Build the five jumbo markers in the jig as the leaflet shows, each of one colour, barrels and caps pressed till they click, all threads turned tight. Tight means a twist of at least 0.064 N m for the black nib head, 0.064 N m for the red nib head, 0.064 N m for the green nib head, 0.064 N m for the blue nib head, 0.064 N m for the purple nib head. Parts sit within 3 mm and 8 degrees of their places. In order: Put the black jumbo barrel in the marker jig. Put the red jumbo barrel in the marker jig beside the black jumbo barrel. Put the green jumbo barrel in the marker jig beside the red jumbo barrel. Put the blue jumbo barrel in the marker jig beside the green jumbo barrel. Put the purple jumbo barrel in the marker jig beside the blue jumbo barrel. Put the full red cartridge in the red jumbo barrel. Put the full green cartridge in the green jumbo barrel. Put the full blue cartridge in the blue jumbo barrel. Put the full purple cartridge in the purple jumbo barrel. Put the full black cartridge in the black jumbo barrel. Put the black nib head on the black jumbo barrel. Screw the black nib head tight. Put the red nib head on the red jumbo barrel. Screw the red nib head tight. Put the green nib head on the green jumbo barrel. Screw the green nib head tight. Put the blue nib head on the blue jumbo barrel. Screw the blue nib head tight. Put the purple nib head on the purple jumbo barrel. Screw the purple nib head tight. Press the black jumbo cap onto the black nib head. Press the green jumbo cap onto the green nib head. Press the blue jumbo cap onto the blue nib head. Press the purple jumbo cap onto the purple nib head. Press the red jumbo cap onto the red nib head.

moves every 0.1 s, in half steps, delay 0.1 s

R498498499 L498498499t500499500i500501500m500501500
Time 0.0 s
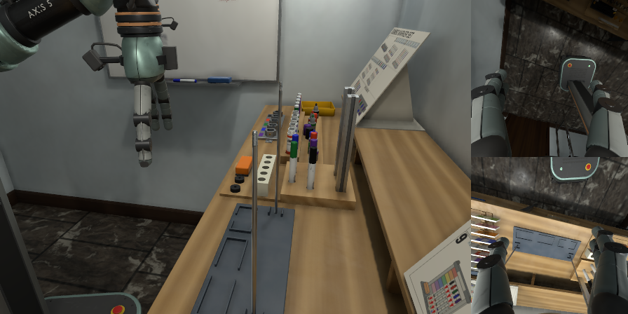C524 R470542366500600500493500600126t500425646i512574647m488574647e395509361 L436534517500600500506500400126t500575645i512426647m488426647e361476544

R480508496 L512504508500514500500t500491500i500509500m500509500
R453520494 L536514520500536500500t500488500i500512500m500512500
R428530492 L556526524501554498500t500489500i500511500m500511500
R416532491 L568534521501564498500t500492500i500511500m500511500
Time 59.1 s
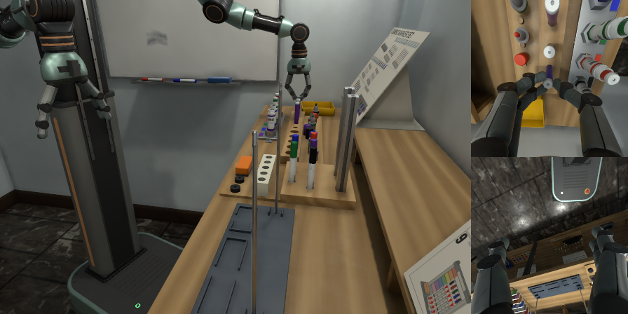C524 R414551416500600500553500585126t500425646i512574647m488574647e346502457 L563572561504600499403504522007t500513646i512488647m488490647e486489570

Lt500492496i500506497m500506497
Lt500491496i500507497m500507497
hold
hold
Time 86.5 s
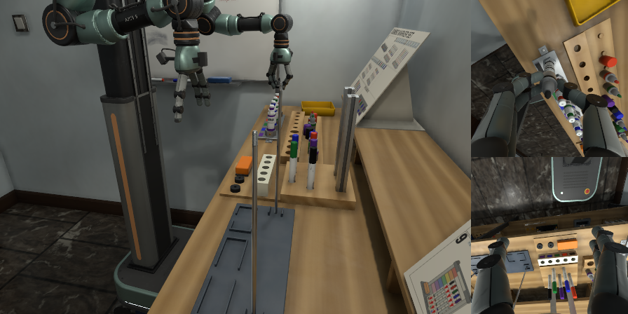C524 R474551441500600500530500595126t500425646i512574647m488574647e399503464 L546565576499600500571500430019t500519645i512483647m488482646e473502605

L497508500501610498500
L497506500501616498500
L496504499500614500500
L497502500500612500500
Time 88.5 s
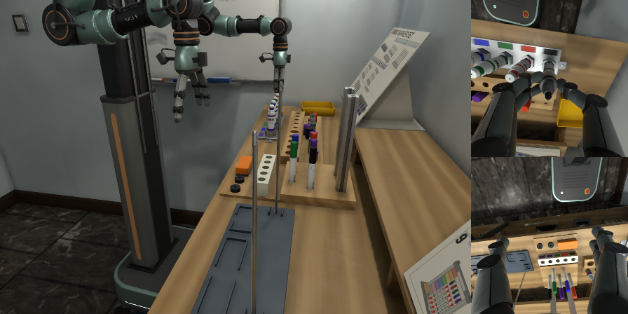C524 R474551441500600500530500595126t500425646i512574647m488574647e399503464 L546567576500600500525500597019t500519646i512483647m488482646e472502605

L500500497500614500500
L500500497500616500500
L498500499498616499500
L498500499498614499500
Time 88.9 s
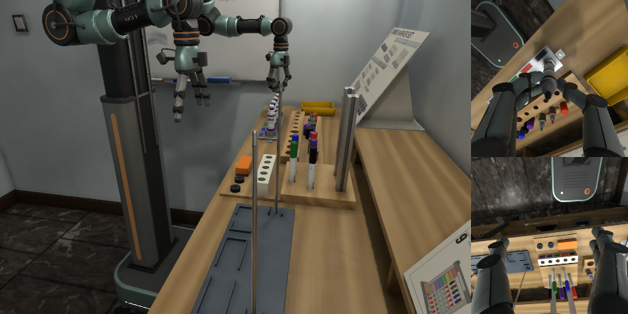C524 R474551441500600500530500595126t500425646i512574647m488574647e399503464 L546568576500600500590500544019t500519646i512483647m488482646e473502604

L498500499500610500500
L498500499500580500500
L498500499500534500500
hold
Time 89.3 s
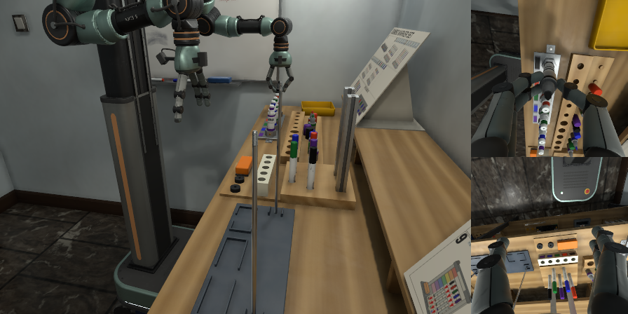C524 R474551441500600500530500595126t500425646i512574647m488574647e399503464 L546568575500600500598500480019t500519646i512483647m488482646e473502604

hold
L497500500500498500500t500494498i500505499m500504499
L497498500500490500500t500499500i500501500m500501500
L497498500500462500500t500501500i500499500m500499500
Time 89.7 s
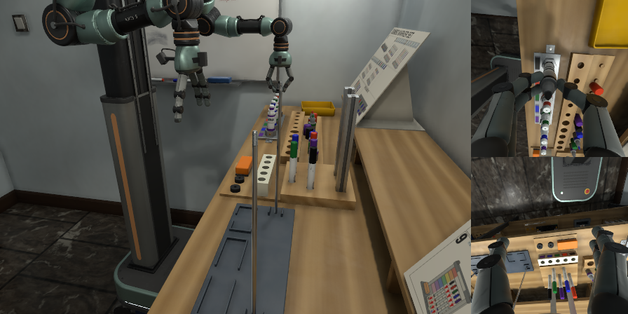C524 R474551441500600500530500595126t500425646i512574647m488574647e399503464 L546568575500600500598500480020t500519646i512483647m488482646e473502604

L497498500501432498500t500502500i500498500m500497500
L499498502501408498500t500503500i500496500m500496500
L500498500500392500500t500503500i500496500m500496500
L500498500500386500500i500496500m500498500
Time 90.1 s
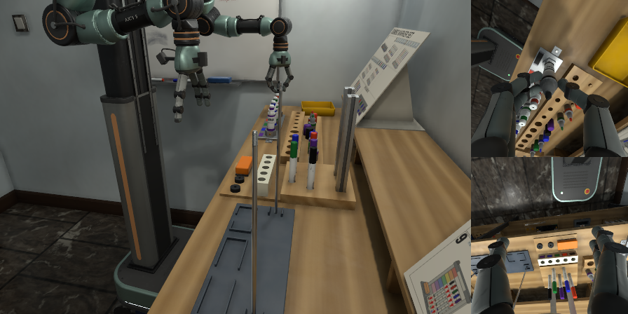C524 R474551441500600500530500595126t500425646i512574647m488574647e399503464 L546567576500600500594500534026t500522646i512480647m488479647e472502604

L497498500500386500500
L497500500500386500500
L497498500500386500500
L497498500500386500500
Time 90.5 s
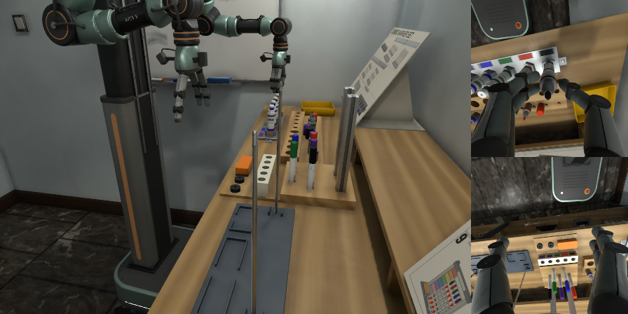C524 R474551441500600500530500595126t500425646i512574647m488574647e399503464 L546568576500600500536500593029t500524646i512477647m488477647e472502605

L497498500500386500500
L498498499500386500500
L498498499500386500500
L498498499502386501500
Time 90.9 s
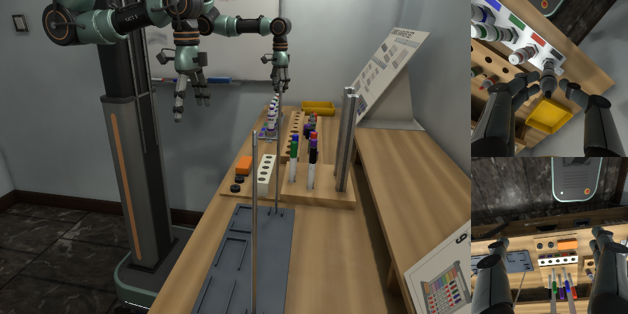C524 R474551441500600500530500595126t500425646i512574647m488574647e399503464 L546568576500600500455500589029t500524646i512477647m488477647e472502605

L497498500502384501500
L497498497500386500500
L497498497500384500500
L498498499500388500500
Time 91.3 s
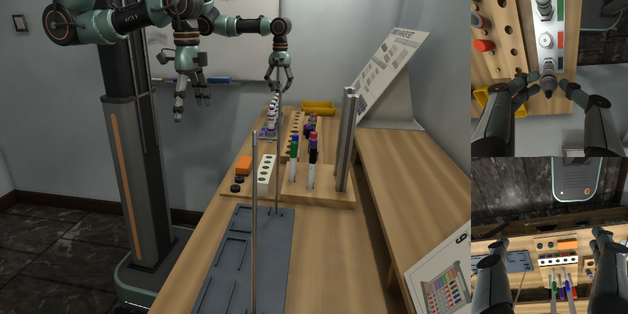C524 R474551441500600500530500595126t500425646i512574647m488574647e399503464 L545567575500600500403500524029t500524646i512477647m488477647e472502605

L498500499500388500500
L498500499500384500500
L498498499500386500500
L498498499503386500500
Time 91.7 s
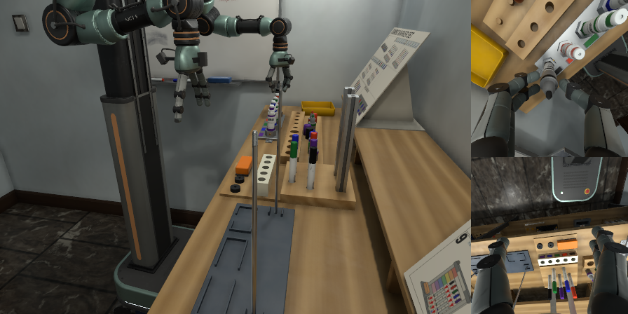C524 R474551441500600500530500595126t500425646i512574647m488574647e399503464 L546568575500600499418500443029t500524646i512477647m488477647e472502605

L500498497503386500500
L501498498500386500500
L500498500500386500500
L500498500500384500500
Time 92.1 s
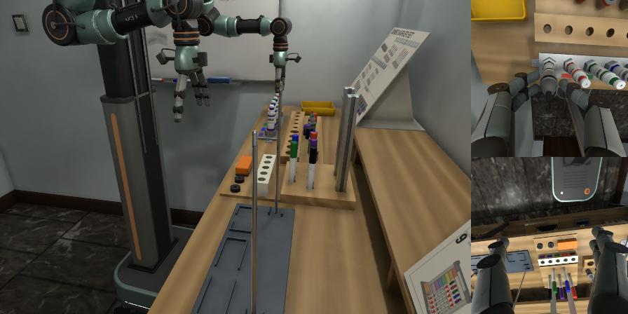C524 R474551441500600500530500595126t500425646i512574647m488574647e399503464 L546567575500600500488500401030t500524646i512477647m488477647e472503604

L498498499500384500500
L500498500500388500500
L499498502500424500500
L497498500500470500500
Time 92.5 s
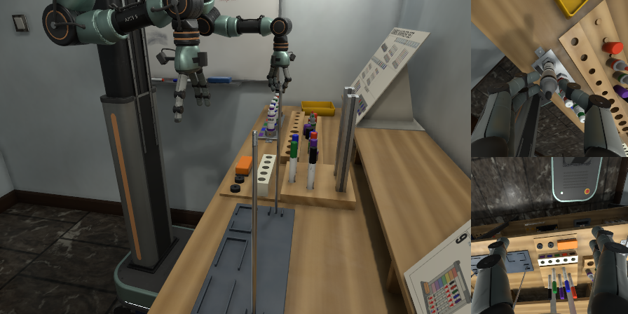C524 R474551441500600500530500595126t500425646i512574647m488574647e399503464 L546567575500600500564500423030t500524646i512477647m488477647e472502604

L498500499500494500500
hold
Lt500496500i500503500m500503500
L497498500500502500500t500494500i500506500m500505500
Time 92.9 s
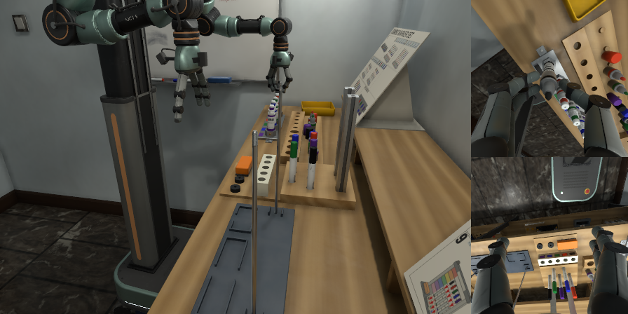C524 R474551441500600500530500595126t500425646i512574647m488574647e399503464 L546568575500600500569500427029t500524646i512477647m488477647e472502604

L497498500500506500500t500494500m500505500
L497498500500532500500i500506500m500505500
L497498500501564498500t500499499i500506500m500501500
L497498500501590498500t500496498i500502499m500501499
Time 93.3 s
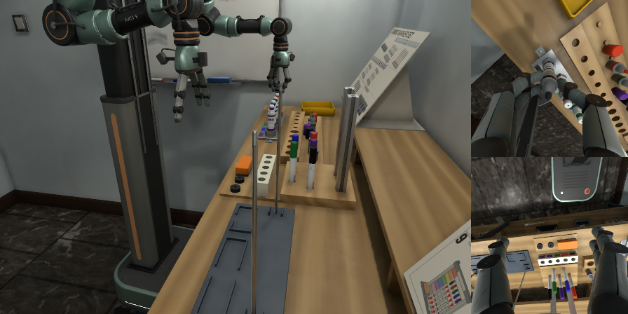C524 R474551441500600500530500595126t500425646i512574647m488574647e399503464 L546568575500600500556500417021t500520647i512482647m488482647e472502604

L498500499500604500500t500492497i500503498m500504498
L498500499500612500500t500489496i500505497m500506498
L497498500500614500500t500488496i500507497m500507498
L497498500500614500500i500507498
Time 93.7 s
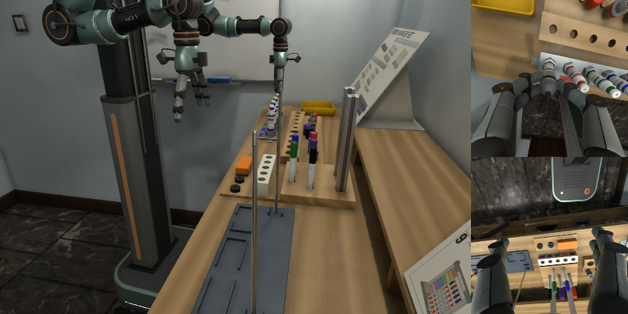C524 R474551441500600500530500595126t500425646i512574647m488574647e399503464 L546568575500600500481500402019t500519646i512483647m488482646e472503604

L497498500500614500500t500490497
L497498500498616499500
L497498500498612499500
L499498502500612500500
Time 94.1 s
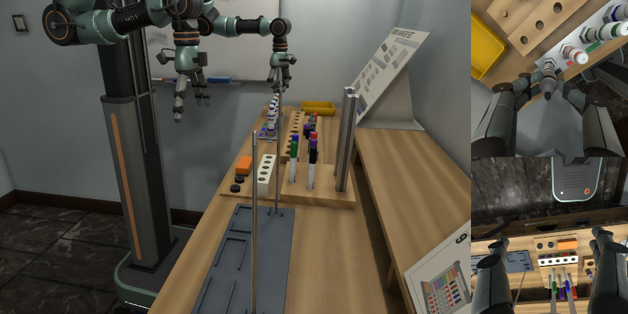C524 R474551441500600500530500595126t500425646i512574647m488574647e399503464 L545568575500600500414500450019t500518646i512483647m488482646e472502604

L499498502500614500500
L499500502500612500500
L500500500500612500500
L500500500500616500500
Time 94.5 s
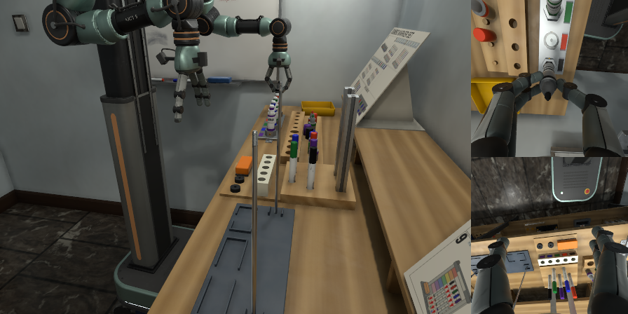C524 R474551441500600500530500595126t500425646i512574647m488574647e399503464 L545568576500600500405500531019t500518646i512483647m488482646e472502604

L500500500500614500500
L500500500500612500500
L500500500500616500500
L500500500500614500500
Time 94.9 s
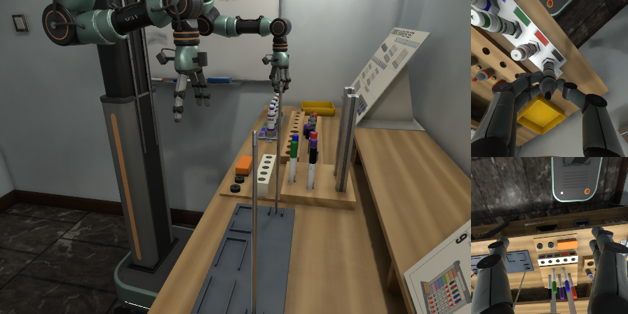C524 R474551441500600500530500595126t500425646i512574647m488574647e399503464 L546568576500600500460500592019t500518646i512483647m488482646e472502604

L500500500500616500500
L500500500500616500500
L498500499500616500500
L498500499500612500500
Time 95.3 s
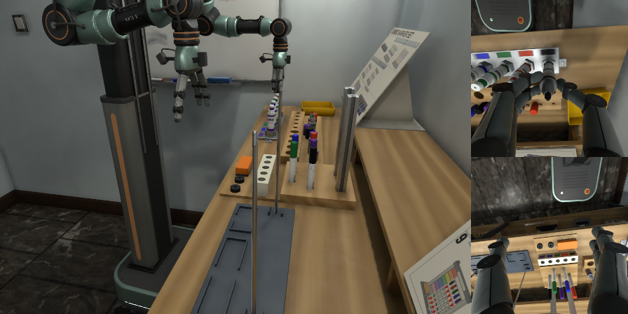C524 R474551441500600500530500595126t500425646i512574647m488574647e399503464 L546568576500600500544500590019t500518646i512483647m488482646e472502604

L498500499500612500500
L498500499500614500500
L498500499500614500500
L498500499500616500500
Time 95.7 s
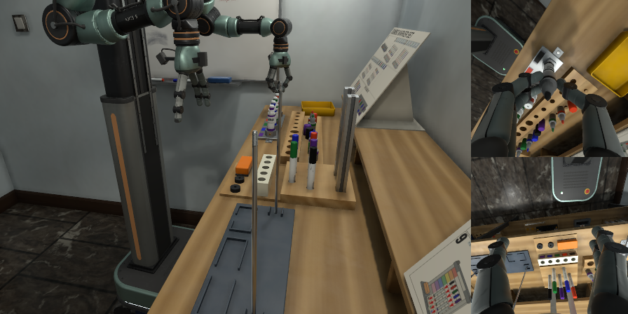C524 R474551441500600500530500595126t500425646i512574647m488574647e399503464 L546568576500600500596500527019t500518646i512483647m488482646e472502604

L498500499500584500500
L498500499500538500500
hold
hold
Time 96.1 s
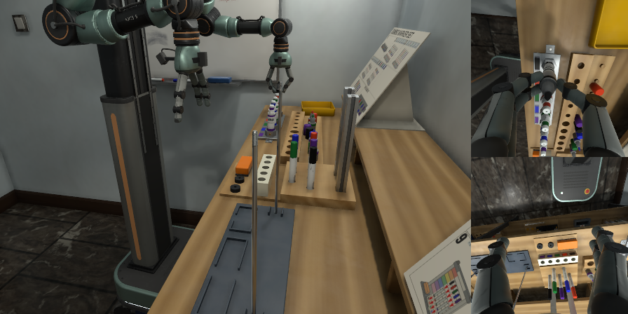C524 R474551441500600500530500595126t500425646i512574647m488574647e399503464 L546568575500600500598500479019t500518646i512483647m488482646e472503604

L497498500500498500500t500493498i500505499m500505499
L497496500500490500500t500498500i500502500m500502500
L497496500500462500500t500501500i500499500m500499500
L497498500500432500500t500502500i500498500m500498500
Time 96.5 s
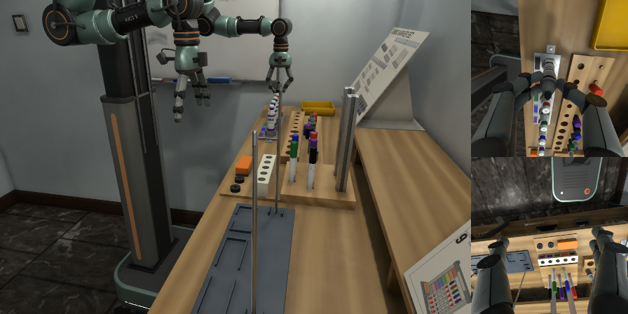C524 R474551441500600500530500595126t500425646i512574647m488574647e399503464 L546568575500600500599500485020t500519646i512482647m488481647e472503604

L499498502500408500500t500503499i500496499m500496499
L499498502500392500500t500504500i500495500m500496500
L498498499501386498500t500503500
L498498499501388498500i500498500m500499500
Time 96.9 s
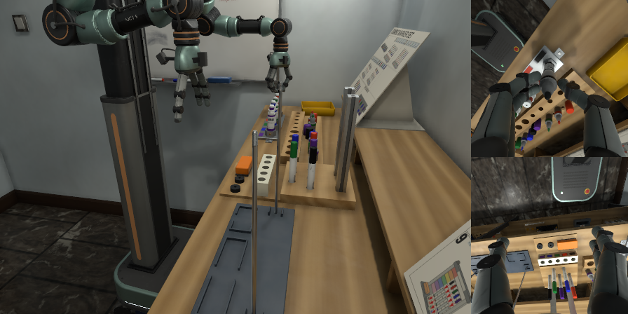C524 R474551441500600500530500595126t500425646i512574647m488574647e399503464 L546568576500600500584500554028t500523646i512478647m488478646e472502604

L497498500500388500500
L499498502500386500500
L497498500500386500500
L497498500500386500500
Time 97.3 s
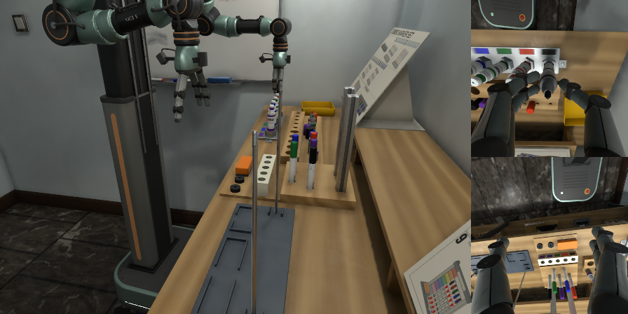C524 R474551441500600500530500595126t500425646i512574647m488574647e399503464 L546568576500600500517500599030t500524646i512477647m488477646e472502605

L497498500500384500500
L498498499500386500500
L497498497500388500500
L497498497500386500500
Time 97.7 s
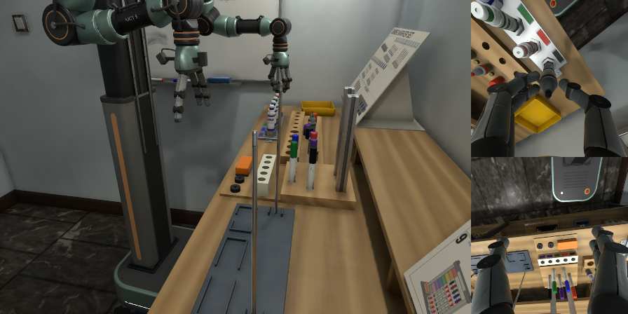C524 R474551441500600500530500595126t500425646i512574647m488574647e399503464 L546568576500600500437500577030t500524646i512477647m488477646e472502605

L498500499500386500500
L498500499500386500500
L498498499500386500500
L498498499500384500500
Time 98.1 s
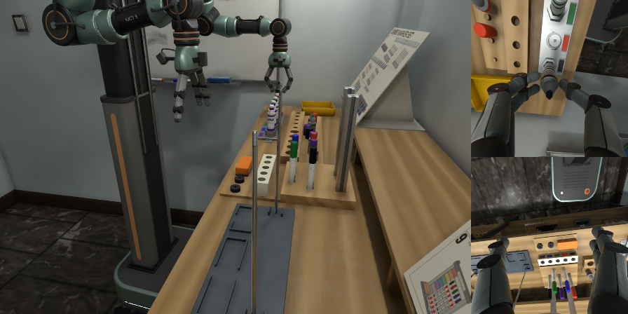C524 R474551441500600500530500595126t500425646i512574647m488574647e399503464 L546568575500600500400500504030t500524646i512477647m488477646e472502604

L498498499500386500500
L498498499500386500500
L500498497500384500500
L500498497500386500500
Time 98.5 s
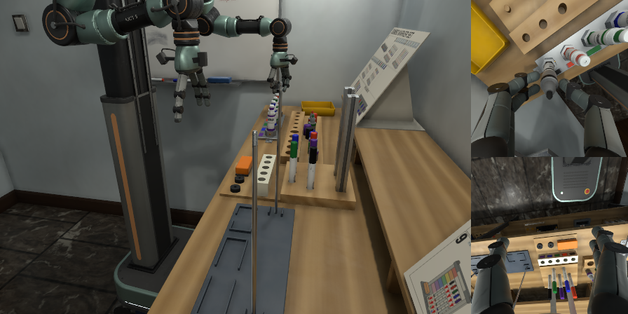C524 R474551441500600500530500595126t500425646i512574647m488574647e399503464 L546568575500600500432500427030t500524646i512477647m488477646e472502604

L498498499500388500500
L500498500500386500500
L500498500502388501500
L500498500502386501500
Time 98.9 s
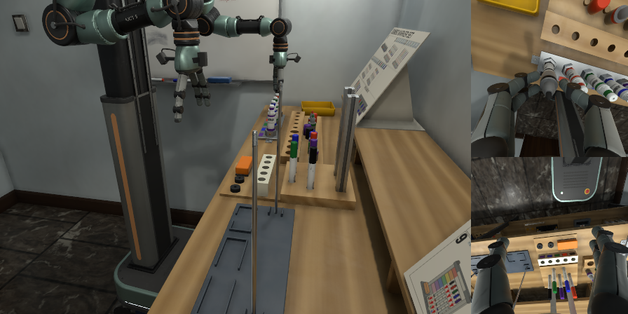C524 R474551441500600500530500595126t500425646i512574647m488574647e399503464 L546568575500600500510500400030t500524646i512477647m488477646e472503604

L500500500500390500500
L499500502500424500500
L497498500500470500500
hold
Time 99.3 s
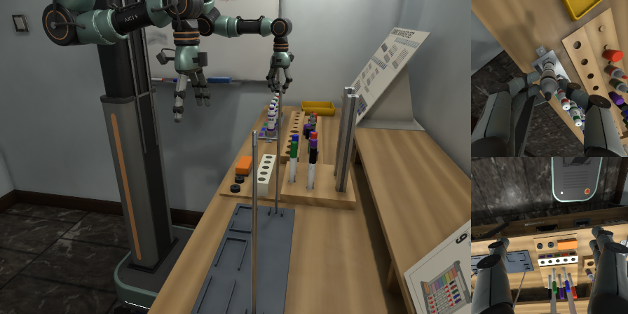C524 R474551441500600500530500595126t500425646i512574647m488574647e399503464 L546568575500600500568500427030t500524646i512477647m488477646e472503604

hold
L498498499500504500500t500496499i500503500m500502500
L498498499500510500500t500494499i500505500m500505500
L498498499500538500500i500505500
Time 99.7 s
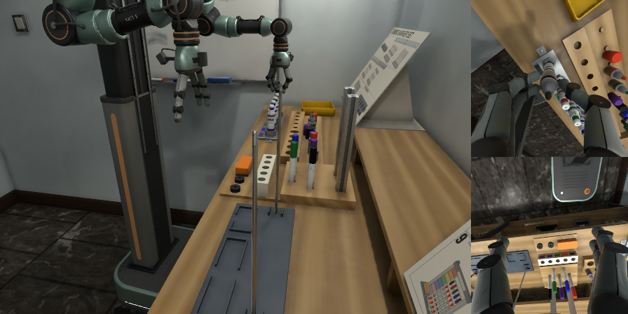C524 R474551441500600500530500595126t500425646i512574647m488574647e399503464 L546568575500600500567500426027t500522646i512478647m488478646e472503604

L497500500501568498500t500495500i500505500m500505500
L497500500500592500500t500501500i500505500m500499500
L497500500500608500500t500499500i500501500m500501500
L497500500500614500500t500496498i500502499m500503499
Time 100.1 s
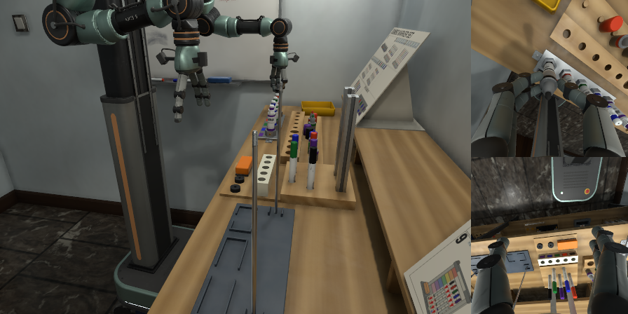C524 R474551441500600500530500595126t500425646i512574647m488574647e399503464 L546568575500600500519500402022t500520646i512483647m488481647e472503604

L497500500498612499500t500491497i500504498m500506498
L497500500498614499500t500490497i500506498m500507498
L497498500500614500500i500506498
L497498500500612500500
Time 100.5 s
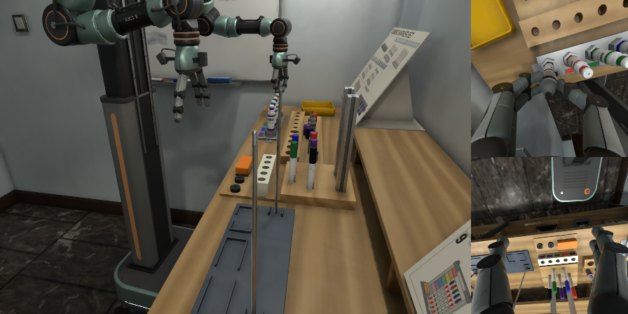C524 R474551441500600500530500595126t500425646i512574647m488574647e399503464 L546568575500600500439500421019t500519645i512483646m488482646e472503604

L499498502500614500500
L499498502500616500500
L499500502500614500500
L499500502498616499500
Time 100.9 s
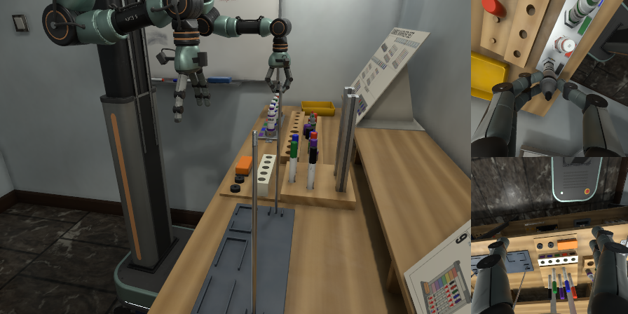C524 R474551441500600500530500595126t500425646i512574647m488574647e399503464 L545568575500600500400500493019t500519645i512483646m488482646e472503604

L499500502498614499500
L499500502500616500500
L500500500500612500500
L500500500500616500500
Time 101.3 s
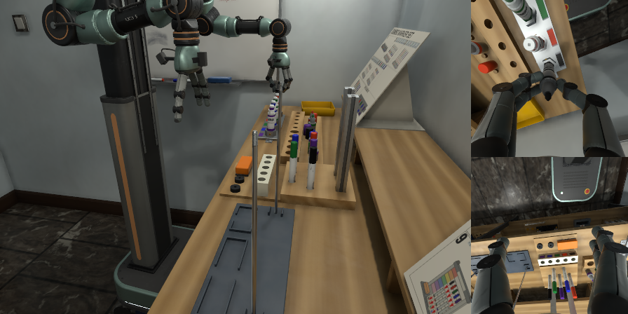C524 R474551441500600500530500595126t500425646i512574647m488574647e399503464 L545568576500600500429500570019t500519645i512483646m488482646e472502604

L500500500500616500500
L500500500500616500500
L501500498500614500500
L501500498500614500500
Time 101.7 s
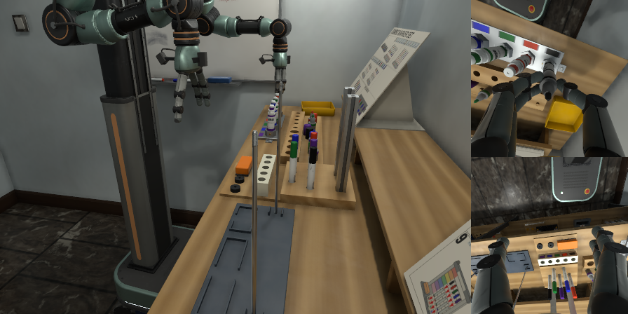C524 R474551441500600500530500595126t500425646i512574647m488574647e399503464 L546569576500600500507500600019t500519645i512483646m488482646e472502604

L501500498500612500500
L498500499500616500500
L498500499500614500500
L498500499500614500500
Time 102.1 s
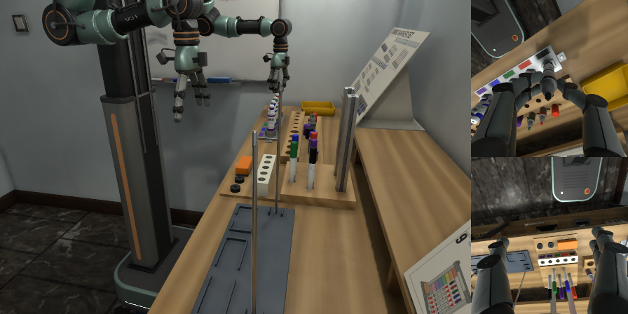C524 R474551441500600500530500595126t500425646i512574647m488574647e399503464 L546569576500600500579500561019t500519645i512483646m488482646e472503604

L498500499500614500500
L498500499498610499500
L498500499498576499500
L498500499500530500500
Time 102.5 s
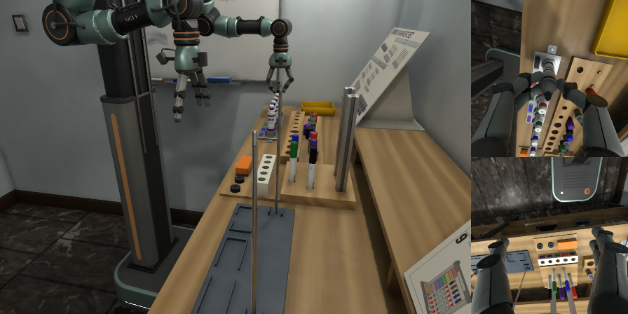C524 R474551441500600500530500595126t500425646i512574647m488574647e399503464 L546569575500600500599500485019t500519645i512483646m488482646e472503604

hold
L498500499500500500500
Lt500493497i500505498m500505498
L497498500500498500500t500497499i500502499m500502499
L497496500500494500500t500501500i500499500m500499500
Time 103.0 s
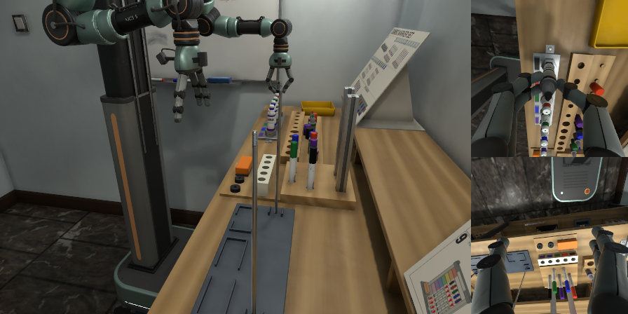C524 R474551441500600500530500595126t500425646i512574647m488574647e399503464 L546569575500600500598500479019t500519645i512483646m488482646e472503604

L497496500500468500500t500502500i500498500m500498500
L498498499500438500500t500503500i500497500m500497500
L500498500500412500500t500503500i500496500m500496500
L499498502500396500500m500497500
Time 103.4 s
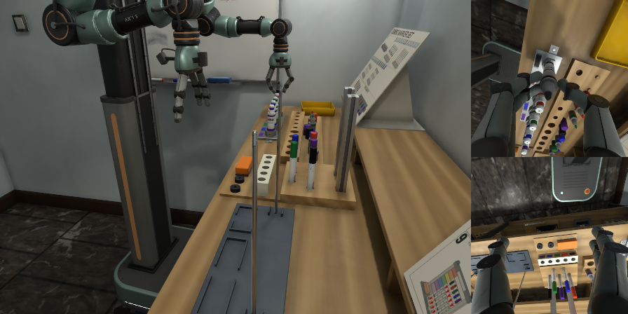C524 R474551441500600500530500595126t500425646i512574647m488574647e399503464 L546569575500600500599500510025t500522646i512480646m488479646e472503604

L499498502500386500500m500499500
L497498500502386501500t500501500
L497498500502388501500i500499500
L497498500500386500500
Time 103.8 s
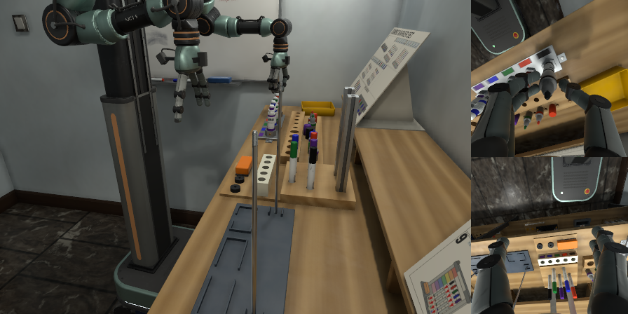C524 R474551441500600500530500595126t500425646i512574647m488574647e399503464 L546568576500600500559500581029t500523646i512478646m488477646e472502604

L497498500500386500500
L497498500500386500500
L498498499500388500500
L498498499502386501500
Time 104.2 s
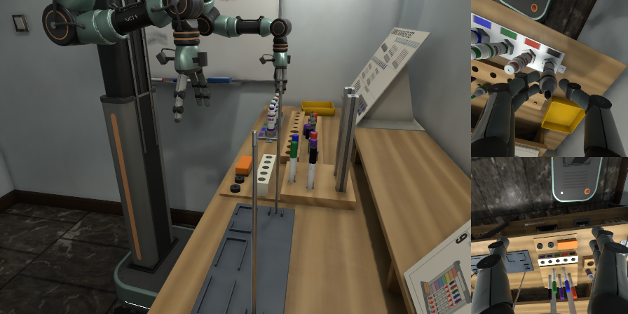C524 R474551441500600500530500595126t500425646i512574647m488574647e399503464 L546568576500600500479500598029t500524646i512477647m488477646e472502605

L498498499502386501500
L497498497500386500500
L496498499501386498500
L497498500500388500500
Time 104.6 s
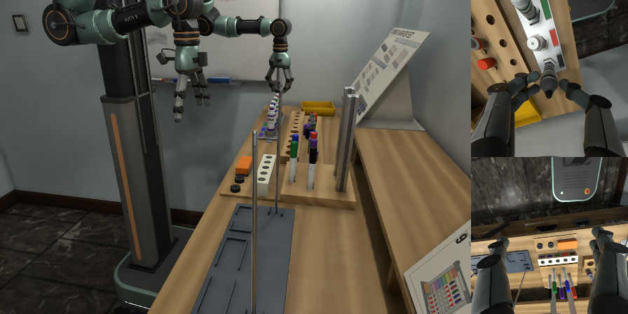C524 R474551441500600500530500595126t500425646i512574647m488574647e399503464 L546568575500600500413500549029t500524646i512477647m488477646e472502604

L498500499500386500500
L498500499500388500500
L500498497500394500500
L498498499500434500500
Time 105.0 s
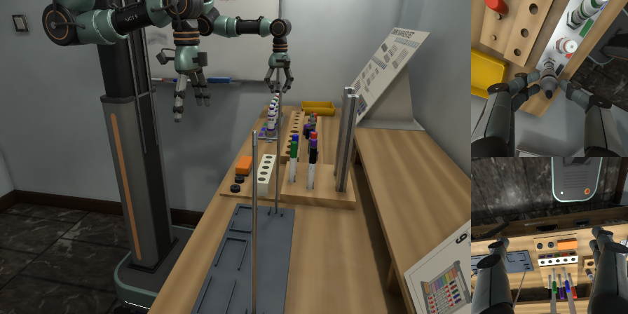C524 R474551441500600500530500595126t500425646i512574647m488574647e399503464 L546569575500600500405500468029t500524646i512477647m488477646e472502604

L498498499500474500500
hold
hold
L498498499500504500500t500496500i500504500m500504500
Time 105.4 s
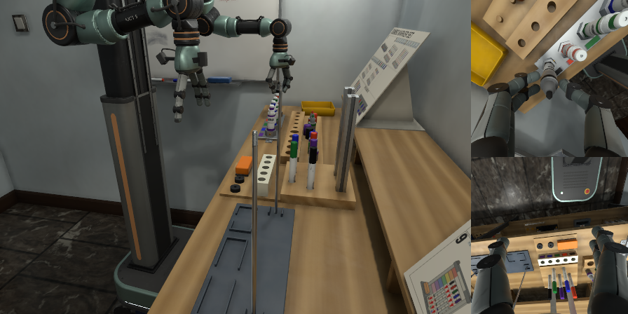C524 R474551441500600500530500595126t500425646i512574647m488574647e399503464 L546568575500600500414500450029t500524646i512477647m488477646e472503604

L498498499500510500500t500495500i500505500
L497498500500538500500t500495500m500504500
L499500502500568500500t500499500i500505500m500505500
L499500502500594500500i500505500
